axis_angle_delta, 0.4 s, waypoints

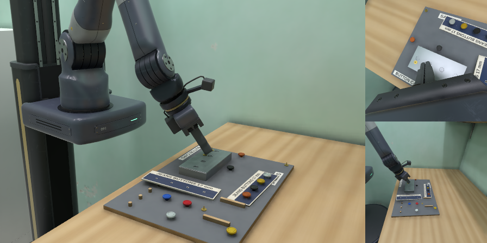R 498 4 48, 37 39 -84, 74 -68 1, 1. Camera 934 -668 355, -58 76 -29, 80 61 2

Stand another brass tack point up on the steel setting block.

position: 0.0 0.0 0.0; gripper: 2.0
